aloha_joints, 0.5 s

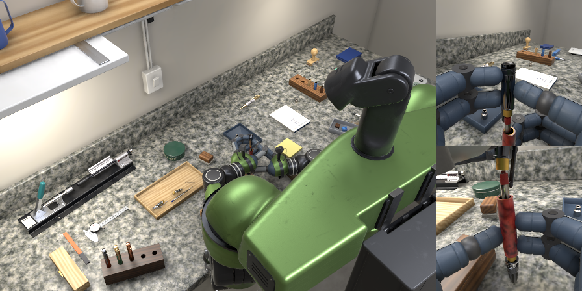R joints 23 4 81 88 -90 -4, 614 -215 61, 89 46 -5, 46 -89 0, 9, tips 0 -13 129, 12 13 130, -12 12 130. L joints -27 20 68 94 -63 -7, 618 -227 137, 64 -77 6, -77 -64 -1, 8, tips 0 12 129, 12 -14 130, -12 -12 130. Torso joints 683. Base. Camera -263 502 1206, 60 -40 -70, -56 -83 -1
[-0.474, 0.348, 1.187, 1.635, -1.107, -0.116, 0.06, 0.000, 0.012, 0.129, 0.012, -0.014, 0.130, -0.012, -0.012, 0.130, 0.408, 0.062, 1.415, 1.533, -1.579, -0.061, 0.07, 0.000, -0.013, 0.129, 0.012, 0.013, 0.130, -0.012, 0.012, 0.130, 0.683, 0.000, 0.000, 0.000]

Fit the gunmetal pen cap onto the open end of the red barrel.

[-0.475, 0.349, 1.181, 1.637, -1.107, -0.121, 0.00, 0.000, 0.009, 0.127, 0.012, -0.012, 0.129, -0.012, -0.010, 0.129, 0.408, 0.062, 1.415, 1.533, -1.579, -0.061, 0.00, 0.000, -0.009, 0.127, 0.012, 0.009, 0.128, -0.012, 0.009, 0.129, 0.683, 0.000, 0.000, 0.000]
